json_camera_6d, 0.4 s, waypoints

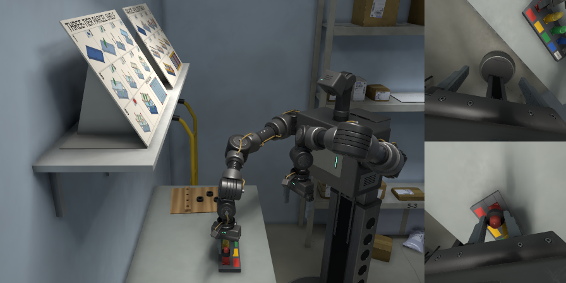R 56 442 1530, 1 93 38, -95 -11 30, 37. L 322 249 1447, 1 93 37, -50 -32 80, 110. Base. Camera 1060, -1 -93 -37
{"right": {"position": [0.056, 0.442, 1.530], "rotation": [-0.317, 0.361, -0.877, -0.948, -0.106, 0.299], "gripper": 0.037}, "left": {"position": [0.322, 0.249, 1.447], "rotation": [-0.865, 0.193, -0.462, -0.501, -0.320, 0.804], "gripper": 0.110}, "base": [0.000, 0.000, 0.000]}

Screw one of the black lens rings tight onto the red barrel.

{"right": {"position": [0.057, 0.443, 1.530], "rotation": [-0.956, 0.117, -0.267, -0.292, -0.354, 0.889], "gripper": 0.031}, "left": {"position": [0.322, 0.249, 1.447], "rotation": [-0.866, 0.193, -0.462, -0.501, -0.320, 0.804], "gripper": 0.110}, "base": [0.000, 0.000, 0.000]}
